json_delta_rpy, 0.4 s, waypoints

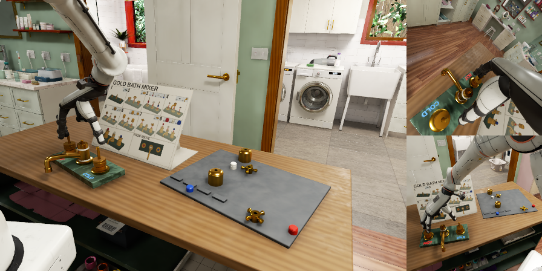R 626 106 122, 0 0 -100, 25 97 0, 136, tips 21 -13 176, 34 146 178, 9 148 178, -14 57 94, -30 56 85. Base. Camera -191 -369 464, 93 6 -36, 8 -100 2

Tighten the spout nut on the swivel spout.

{"arm": {"position": {"x": 0.0, "y": 0.1, "z": -0.9}, "grip": 0.71, "thumb": {"thumb_x": 0.1, "thumb_y": 23.4, "thumb_z": 0.8}, "index": {"index_x": -0.1, "index_y": -21.6, "index_z": 0.2}, "middle": {"middle_x": 0.0, "middle_y": -20.6, "middle_z": 0.0}, "ring": {"ring_x": -0.2, "ring_y": 0.4, "ring_z": -0.9}, "little": {"little_x": 0.4, "little_y": 0.0, "little_z": 0.0}}, "base": {"forward": 0.1, "left": 0.0, "turn_left": 0.0}}
